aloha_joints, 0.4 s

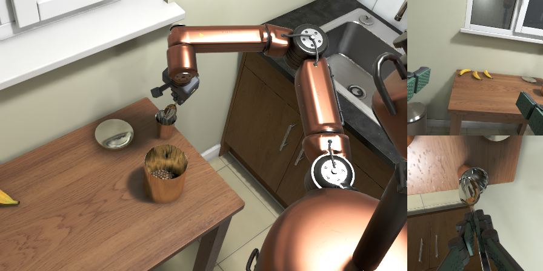R joints 93 98 -80 98 -97 95 -43, 527 -546 961, 4 -40 -92, 88 -42 22, 5. L joints 4 52 38 94 -57 70 -66, 539 475 1065, 71 -70 -7, -71 -70 -12, 138. Torso joints 282. Camera 392 465 2034, 2 -64 -77, -97 -19 13
[0.063, 0.907, 0.666, 1.639, -0.994, 1.229, -1.151, 1.00, 1.623, 1.706, -1.402, 1.709, -1.695, 1.660, -0.752, 0.04, 0.282]

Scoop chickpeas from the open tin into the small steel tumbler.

[0.063, 0.907, 0.666, 1.639, -0.994, 1.230, -1.151, 1.00, 1.653, 1.628, -1.369, 1.682, -1.567, 1.824, -0.381, 0.00, 0.282]
